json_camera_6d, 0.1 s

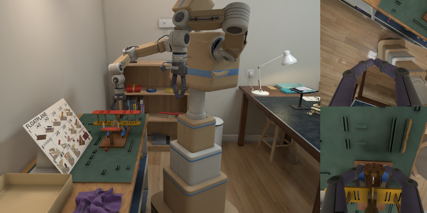R -271 48 1643, 0 95 31, 100 1 -2, 42, tips 0 -29 145, 0 30 146. L 79 -45 1031, 1 95 31, -48 -27 84, 0, tips 0 9 145, 0 -5 146. Base. Camera 667, -1 -95 -31
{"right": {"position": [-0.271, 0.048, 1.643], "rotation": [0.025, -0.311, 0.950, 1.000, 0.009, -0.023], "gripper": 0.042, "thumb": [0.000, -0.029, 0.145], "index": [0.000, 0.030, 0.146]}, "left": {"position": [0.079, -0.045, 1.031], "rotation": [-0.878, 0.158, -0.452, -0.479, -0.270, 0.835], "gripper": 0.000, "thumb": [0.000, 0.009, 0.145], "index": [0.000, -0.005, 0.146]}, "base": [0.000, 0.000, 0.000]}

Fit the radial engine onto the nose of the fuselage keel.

{"right": {"position": [-0.271, 0.050, 1.636], "rotation": [0.024, -0.310, 0.950, 1.000, 0.016, -0.020], "gripper": 0.028, "thumb": [0.000, -0.016, 0.142], "index": [0.000, 0.011, 0.141]}, "left": {"position": [0.079, -0.045, 1.031], "rotation": [-0.878, 0.159, -0.452, -0.479, -0.271, 0.835], "gripper": 0.000, "thumb": [0.000, 0.006, 0.144], "index": [0.000, -0.001, 0.144]}, "base": [0.000, 0.000, 0.000]}
